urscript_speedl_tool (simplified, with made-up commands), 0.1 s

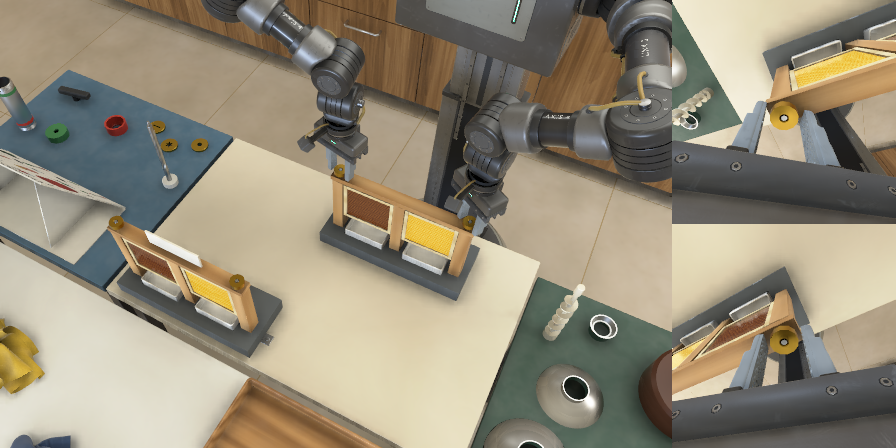R 1 980 841, 0 100 0, -75 0 67, 39. L 265 980 699, 0 100 0, -49 0 87, 39. Base. Camera 1210, -1 82 58, 100 1 0

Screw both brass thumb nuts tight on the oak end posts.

right: speedl(in_tool([0.000, 0.000, 0.000, -0.01, 0.00, -2.12]), a=5)
right: rq_move(165)
left: speedl(in_tool([0.004, 0.002, -0.001, -0.02, 0.02, -2.18]), a=5)
left: rq_move(164)
set_base([0.000, 0.000, 0.00])
